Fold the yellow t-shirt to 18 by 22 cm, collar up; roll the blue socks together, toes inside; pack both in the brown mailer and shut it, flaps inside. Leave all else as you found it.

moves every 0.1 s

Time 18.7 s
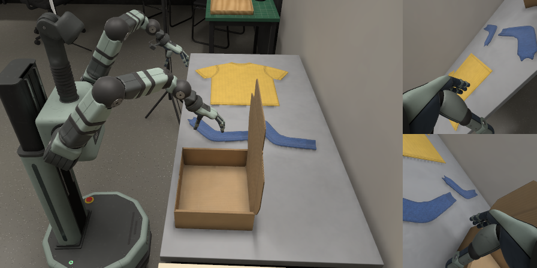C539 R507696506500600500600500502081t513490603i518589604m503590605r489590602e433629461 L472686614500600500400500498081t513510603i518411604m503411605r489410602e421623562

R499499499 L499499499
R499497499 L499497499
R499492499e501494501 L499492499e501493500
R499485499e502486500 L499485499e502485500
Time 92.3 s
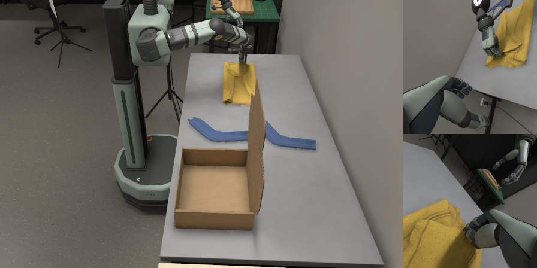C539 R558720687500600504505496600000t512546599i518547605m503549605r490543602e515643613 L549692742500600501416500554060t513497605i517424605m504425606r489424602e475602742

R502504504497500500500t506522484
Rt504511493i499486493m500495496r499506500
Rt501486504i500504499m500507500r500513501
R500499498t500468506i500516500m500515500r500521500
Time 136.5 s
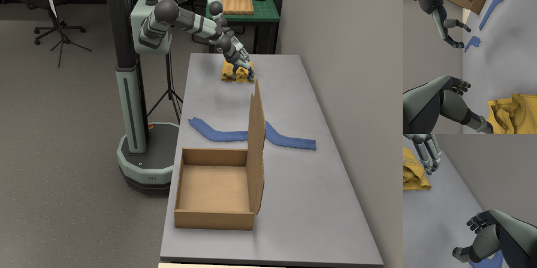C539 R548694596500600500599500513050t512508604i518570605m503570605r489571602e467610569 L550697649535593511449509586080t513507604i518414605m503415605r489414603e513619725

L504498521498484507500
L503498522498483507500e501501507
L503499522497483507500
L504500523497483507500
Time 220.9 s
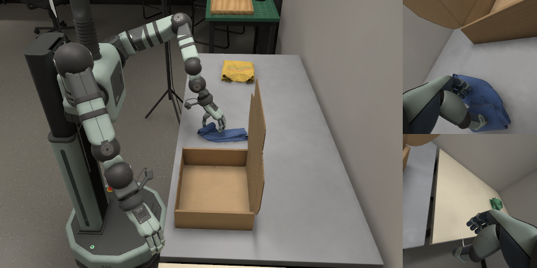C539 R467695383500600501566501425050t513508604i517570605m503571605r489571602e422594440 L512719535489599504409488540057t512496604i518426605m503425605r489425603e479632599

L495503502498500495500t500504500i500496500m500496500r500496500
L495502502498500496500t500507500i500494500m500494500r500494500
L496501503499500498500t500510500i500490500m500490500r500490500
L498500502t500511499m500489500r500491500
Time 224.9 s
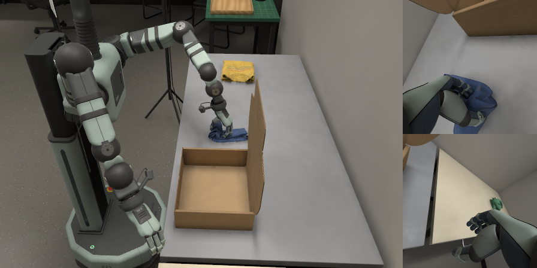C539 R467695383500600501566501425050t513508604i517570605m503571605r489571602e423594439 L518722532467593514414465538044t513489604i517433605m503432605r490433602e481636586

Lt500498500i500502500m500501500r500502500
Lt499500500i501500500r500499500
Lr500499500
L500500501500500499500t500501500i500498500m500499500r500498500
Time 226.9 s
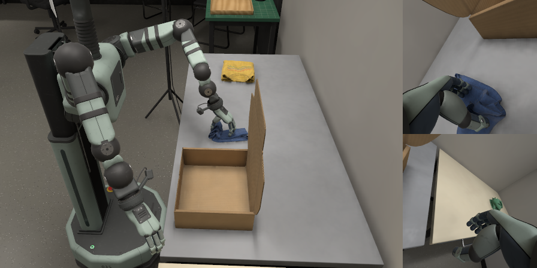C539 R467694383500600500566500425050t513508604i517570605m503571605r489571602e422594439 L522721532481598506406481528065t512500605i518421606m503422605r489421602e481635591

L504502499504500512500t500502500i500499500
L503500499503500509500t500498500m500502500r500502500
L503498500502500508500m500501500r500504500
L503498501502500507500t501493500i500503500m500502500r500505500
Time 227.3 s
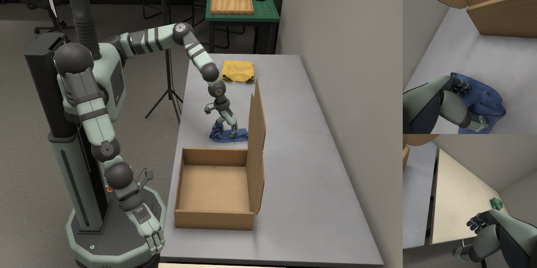C539 R467695383500600501566501425050t513508604i517570605m503571605r489571602e422594439 L523721531469595510409467527064t512499605i518422606m503423605r489422602e482637584

L503499501502500507500t500498500i500502500m500503500r500502500
L503499500502500508500t500497500i500504500m500504500r500502500
L503499500502500508500t500498500i500504500m500504500r500502500
L503499500502500507500t500496500i500504500m500504500r500504500
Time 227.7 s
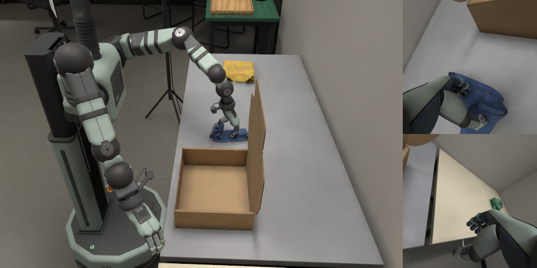C539 R467695383500600501566501425050t513508604i517570605m503571605r489571602e422594440 L525721531457589513414455525056t513495605i518426606m503427605r489426602e482638577

L503500500502500507500t500496500i500504500m500504500r500504500
L503500500502500507500t500498500i500501500m500501500r500505500
L503500500503500507500t500492500i500504500m500502500r500505500
L503499500502500506500t500498500i500502500m500503500r500502500
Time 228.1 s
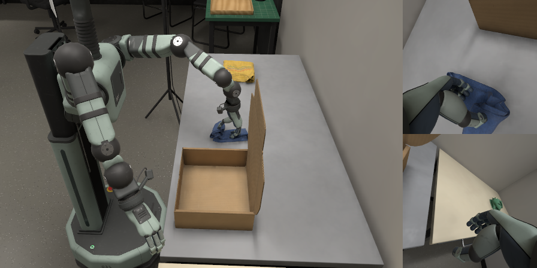C539 R467695383500600500566501425050t513508604i517570605m503571605r489571602e422594440 L526721531448584516420445523047t513490605i518430606m503430605r490432602e480642567

L503500500501500504500t500496500i500504500m500505500r500503500
L502501500501500503500t500498500i500502500m500501500r500504500
L501501501501500502500t500491499i500505500m500502500r500505500
L500500501501500502500t500499500i500502500m500502500r500502500e497512485
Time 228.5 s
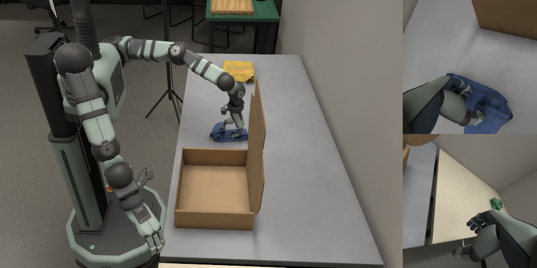C539 R467695383500600500566501425050t513508604i517570605m503571605r489571602e422594440 L528721530444581517422442523041t513487605i518434606m503433605r490435602e479646560

L500501501t500497500i500505500m500505500r500503500e496513487
L501501500500500502500t500497500i500505500m500505500r500504500e496512488
L501501501500500502500m500505500
L500500501501500502500m500501500r500505500
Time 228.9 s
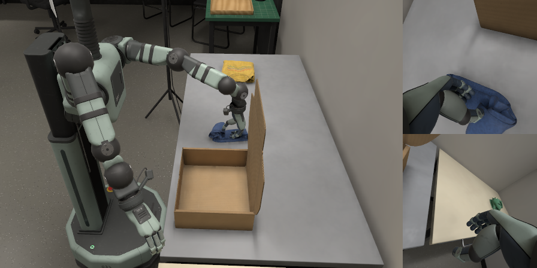C539 R467695383500600500566501425050t513508604i517570605m503571605r489571602e422594440 L529721530442579517424439523031t513483604i518440606m503439605r490439602e477650555

Lt500491499i500505499m500502500r500505500
Lt500499500i500501500r500499500
Lt500496499i500504499m500502500r500501500
Lt500503500i500498500m500500501r500497500
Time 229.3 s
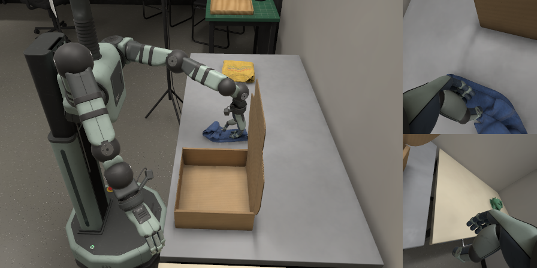C539 R467695383500600501566501425050t513508604i517570605m503571605r489571602e422594440 L529721530441579518425438522023t513478604i518443605m504441605r490442602e477652554

hold
Lt500503501
hold
L497499502m500500499
hold
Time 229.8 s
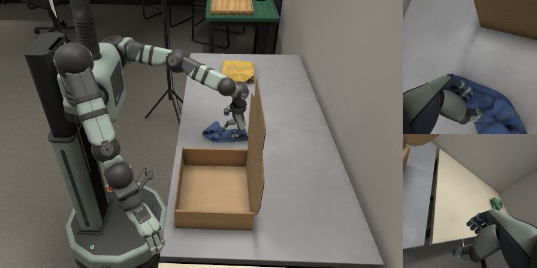C539 R467695383500600501566501425050t513508604i517570605m503571605r489571602e422594440 L529721530441579518424438522028t513481605i518441605m503441605r490440602e477651554

hold
hold
L497494503499500498500t500503500i500496500m500496500r500497500e503489508
L496487503498501496500t500507500i500493501m500493501r500493500e506476518
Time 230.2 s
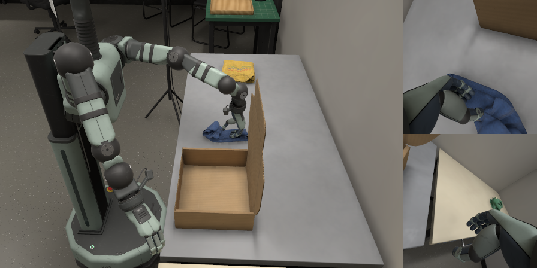C539 R467695383500600501566501425050t513508604i517570605m503571605r489571602e422594440 L528720530442580517423440523031t513482605i518439605m503439605r490439602e477649556

L495481503497502494500t500510499i500490500m500490500r500490500
L494481503497502493500t500511500i500489500m500489500r500489500
L494484503497503492500t500512500i500489500m500489500r500489500
L493489503496504491500t500512500i500489500m500489500r500489500
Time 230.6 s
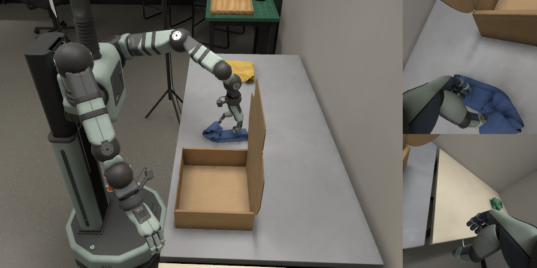C539 R467695383500600501566501425050t513508604i517570605m503571605r489571602e422594439 L527713531451586516419448527053t512493605i518427605m503427605r489427602e480637569

L492492503495506490500t500512500i500489500m500489500r500489500
L491493504494507490500t500510500i500491500m500490500r500490500
L489495505493507490500i500494500
L488496506493508489500
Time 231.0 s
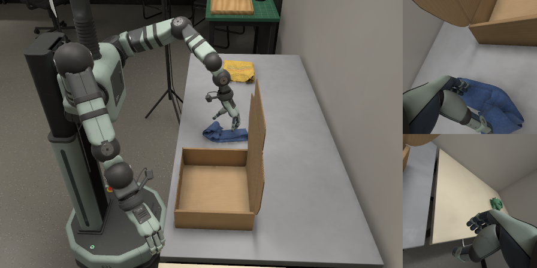C539 R467695383500600501566501425050t513508604i517570605m503571605r489571602e422594439 L524711533469594512415466541079t512507604i518414605m503415605r489414603e480631586

L487496507494508489500
L487496507494507489500
L486497507493507490500
L486497508493508490500
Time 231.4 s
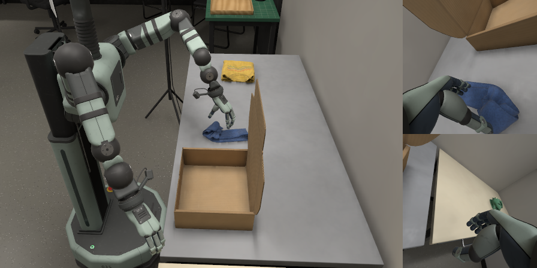C539 R467695383500600501566501425050t513508604i517570605m503571605r489571602e423594439 L519709535486599505417485553080t512507604i518414605m503414605r489414603e478629601

L486498509494507490500e493505530
L486498509495506491500e493507528
L486499508495506492500
L487499507495506492500
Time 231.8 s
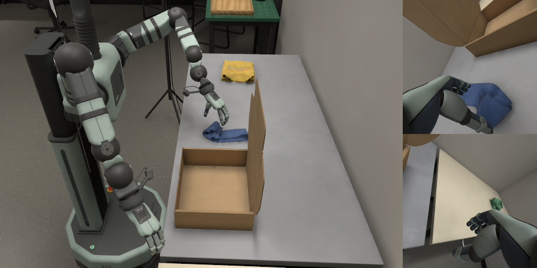C539 R467695383500600501566501425050t513508604i517570605m503571605r489571602e423594439 L515709538498600499420499561080t512507604i518414605m503414605r489414603e474631613

L488500507496505493500
L490500507497504495500
L494500505498502497500
hold
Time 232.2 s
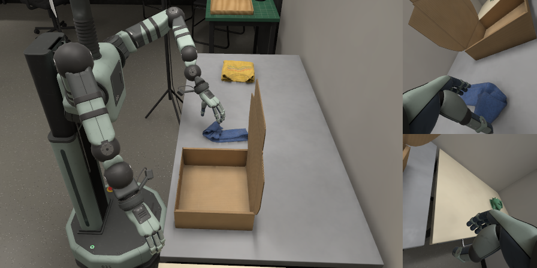C539 R467695383500600501566501425050t513508604i517570605m503571605r489571602e423594439 L511709540506600494424509565080t512507604i518414605m503414605r489414603e471633620

hold
L499499500
Lt500499500m500501500r500501500
L498502500500497499500t500498501i500499500m500501500r500502500
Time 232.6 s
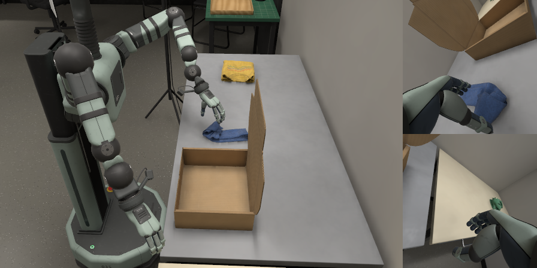C539 R467695383500600501566501425050t513508604i517570605m503571605r489571602e423594439 L511709540507600494424509564079t512506604i518414605m503415605r489414603e471633620

L497504499499495499500t500493502i500502501m500502500r500504500
L497505499499494499500t500497500i500501500m500502500r500501500
L498505499499493499500t500497500i500503500m500504500r500503500
L497506499500493499500i500503500m500504500r500503500
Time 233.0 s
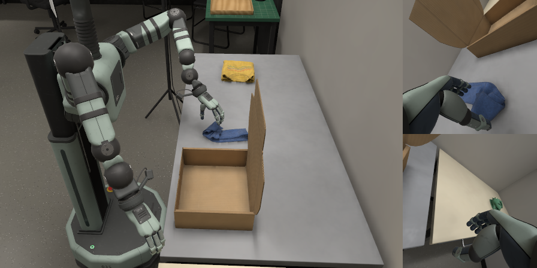C539 R467695383500600501566501425050t513508604i517570605m503571605r489571602e423594439 L511711539508599494419511558072t513502605i518416606m503417605r489417603e473634618

L497506499500493499500t500498499i500504500m500505500r500504500
L497505499499493498500i500504500r500503500
L497505500499493498500t500497500m500504500r500504500
L497506500500493499500t500497500i500503500
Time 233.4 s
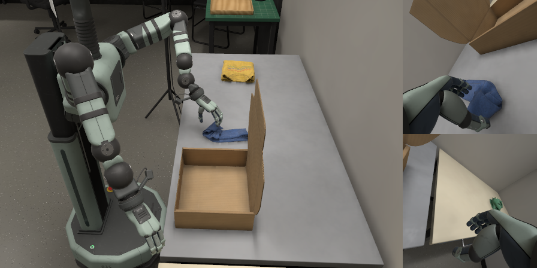C539 R467695383500600501566501425050t513508604i517570605m503571605r489571602e423594439 L510714539511599494413513547065t513499605i518422606m503422605r490422602e475634614

L497506499500494499500t500497500i500499500m500501500r500504500
L498507500500496499500t500492500i500503500m500502500
L499509501t500499500i500501500m500503500
L499510501t500498500i500503500m500504500r500503500
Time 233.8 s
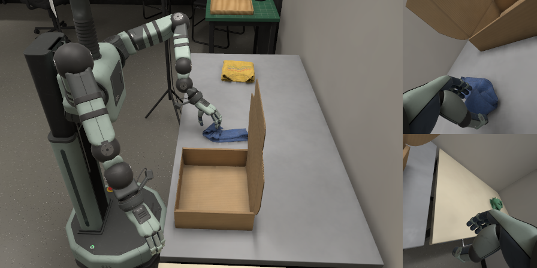C539 R467695383500600501566501425050t513508604i517570605m503571605r489571602e423594439 L509718538512599495411514543057t513494605i518424606m503425605r490425602e477636611

L499511501t500498500i500503500m500505500r500504500
L499511501
L499509501t500496500i500503500m500504500r500504500
L499505501i500503500m500503500
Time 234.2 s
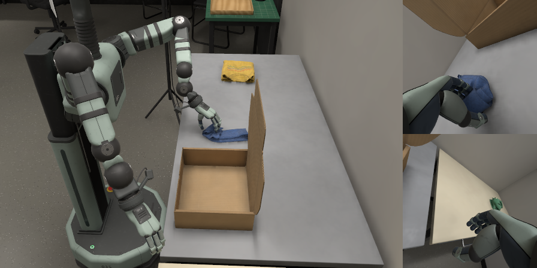C539 R467695383500600501566501425050t513508604i517570605m503571605r489571602e423594439 L509722538512599495411514543051t513492605i518427606m504430605r490430602e478639610

Lt500496500i500503500m500504500r500504500
L499500501499500499500t500496500i500503500
L499499500t500496500i500504500m500504500r500504500
Lt500496500
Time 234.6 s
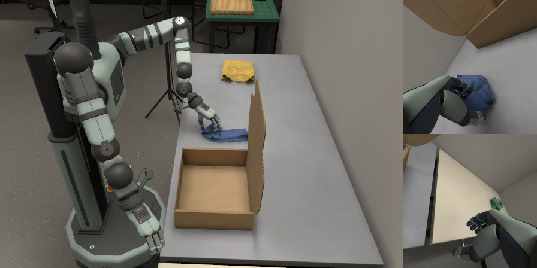C539 R467695383500600501566501425050t513508604i517570605m503571605r489571602e423594439 L509723538513599494411515543044t513488605i517430606m504433605r490433603e478640611

Lt500496500i500504500m500504500r500504500
L500499501i500505500m500503500
Lt500496500m500504500r500504500
L500499501499500499500i500506500r500504500
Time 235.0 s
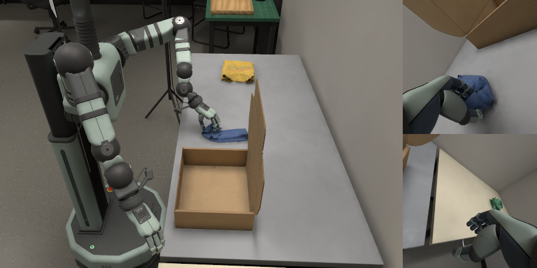C539 R467695383500600501566501425050t513508604i517570605m503571605r489571602e423594439 L510722538513599494411515543034t513484605i517436606m504438605r490437603e478640611

Lt500496499i500504499r500505500
Lt501489498i500507499m500504499r500506500
L499500500500500499500t501483496i500510498m500506499
L499499500t501485496m500506498r500504500
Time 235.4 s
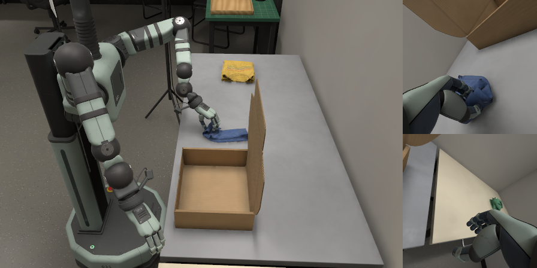C539 R467695383500600501566501425050t513508604i517570605m503571605r489571602e423594439 L510722538515599493411516543019t514474603i517443605m504442605r490443603e478640611

L499499501500500500500t501489497i500507498m500505499r500504500
L500499501500500501500t500493498i500505499m500505499r500504500
L500499501
L500498500t500494498i500505499r500503499
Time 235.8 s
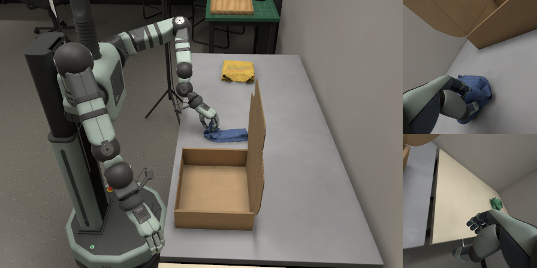C539 R467695383500600501566501425050t513508604i517570605m503571605r489571602e423594439 L510722538514599493411515543007t514467602i518448604m504447604r490447603e478640611

Lt500493498i500506499m500503500r500503499
Lm500503500
L499499501500500501500t500492498m500504500r500502500
Li499507498m500504499r500503500e500502501
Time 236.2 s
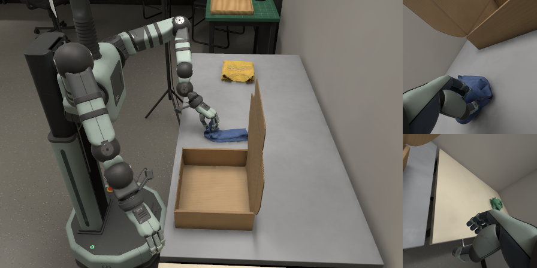C539 R467695383500600501566501425050t513508604i517570605m503571605r489571602e423594439 L510722538513599493411515543006t514467602i518448604m504449605r490450602e478639611

Lt500491497m500504499
L499499501t500490497i500508498m500505499r500503500
L500498501501500500500
L501496500503500504500t500490496
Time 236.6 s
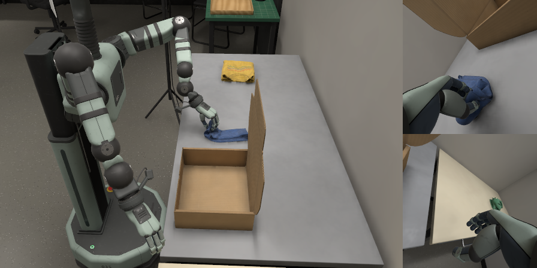C539 R467695383500600500566501425050t513508604i517570605m503571605r489571602e423594439 L510722538512599495411513543005t514467603i518449605m503450605r490453602e478640611

L502493499504499509500t500489496i499509497m500505498r500502500
L502491499505498511500
L502491500505498512500
L503491499505498512500t500488495i500509497r500502500
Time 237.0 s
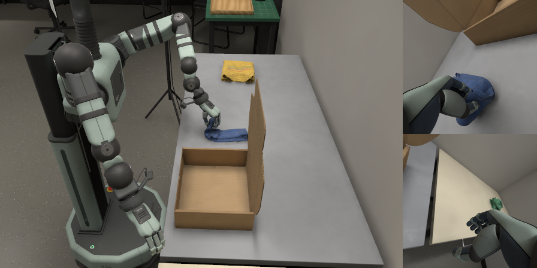C539 R467695383500600501566501425050t513508604i517570605m503571605r489571602e423594439 L511718538495600502409495541005t514467603i517449605m503451605r489454602e478634606

L503491499505499510500
L501494500503499506500
hold
Lm501505498
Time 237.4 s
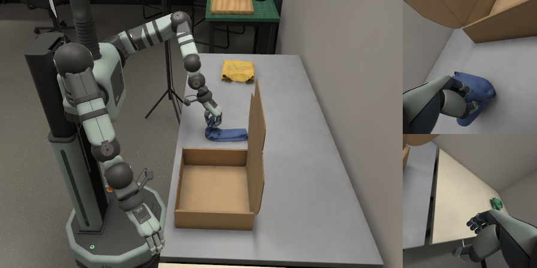C539 R467695383500600501566501425050t513508604i517570605m503571605r489571602e423594439 L511716537487599506409486540005t514467603i517449605m503451605r489455603e478632602

hold
Li500509497
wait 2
L500500501
hold
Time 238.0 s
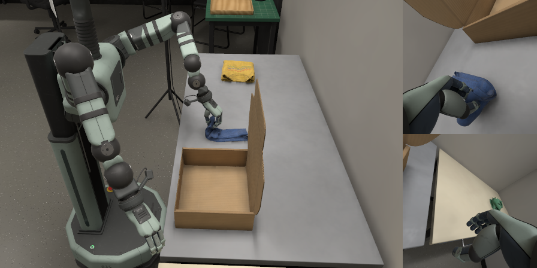C539 R467695383500600501566501425050t513508604i517570605m503571605r489571602e423594439 L511716537488599506409486540005t514468603i518450605m504451605r489455603e478632602

hold
hold
L499499500502500504500
L499499500503500507500
L499499500503500509500
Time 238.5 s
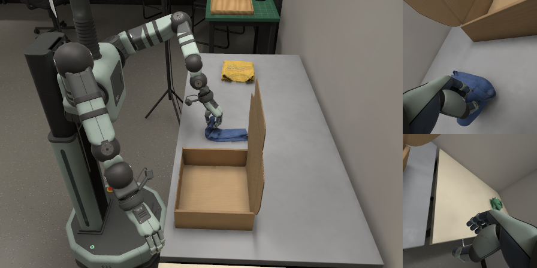C539 R467695383500600500566501425050t513508604i517570605m503571605r489571602e423594439 L511716537484598507410482539005t514468603i518450605m504451605r489455603e478631600

L499499501504499510500
L500500502505499511500
L500500502505499513500t500487495e504505485
L499500501505499514500
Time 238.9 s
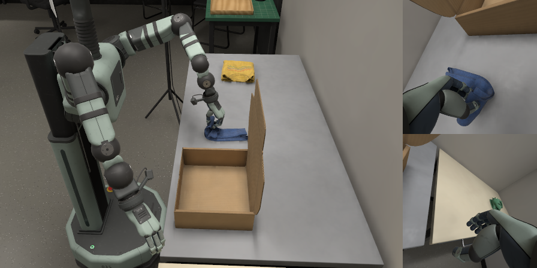C539 R467695383500600501566501425050t513508604i517570605m503571605r489571602e423594439 L511716538465593514415463536005t514468603i518450605m504451605r489455603e480632594

L499500501505499514500
L499501502506499514500
L499500502506500515500
L498500501506500515500
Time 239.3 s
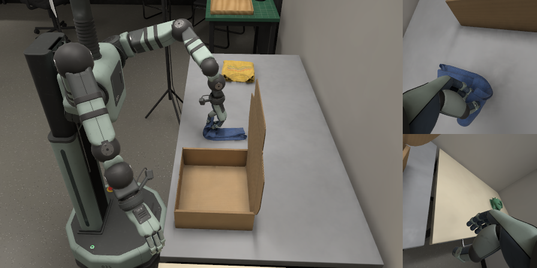C539 R467695383500600500566501425050t513508604i517570605m503571605r489571602e423594439 L510716538446581521425442531005t514468603i518450605m504451605r489455603e481634584

L498501502506499515500
L498501502506499515500
L498501502506499514500e494513454
L498500502506499513500
